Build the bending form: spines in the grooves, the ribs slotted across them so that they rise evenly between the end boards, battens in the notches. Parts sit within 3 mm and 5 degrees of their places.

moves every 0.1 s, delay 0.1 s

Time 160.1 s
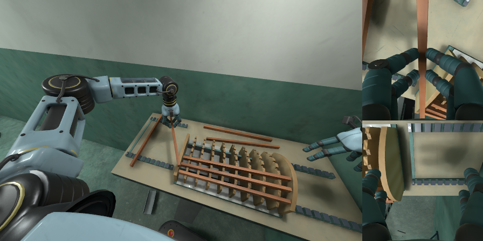C545 R630598301500600500596500473111t519434631i519566631m481566631r481434631e620542224 L488617360502600500598498521005t519510630i519489630m481489630r481511630e422547319

L550490481499476499500e537492509
L550490481499476499500
L550490481500476498500
L550490481500476498500
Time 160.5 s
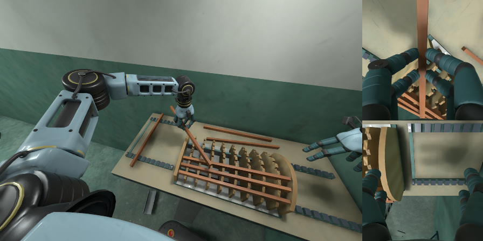C545 R630599301500600500596500473111t519434631i519566631m481566631r481434631e620542224 L505614355502600500588498547005t519510630i519489630m481489630r481511630e433545322

L550490482499476498500
L550490482499476498500
L550491482499476499500
L550492481499476499500
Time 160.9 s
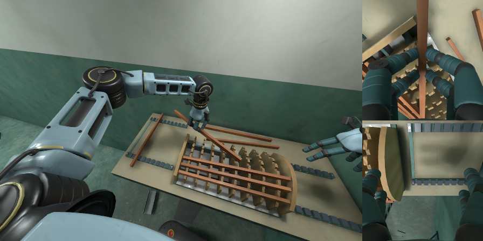C545 R630599301500600500596500473111t519434631i519566631m481566631r481434631e620542224 L524611348504600500570497571005t519510630i519489630m481489630r481511630e450544323

L549495481499476499500
L549498481499476498500t500480490i500533478m500532479r500469480
L549504481499476498500
L548511482499477498500
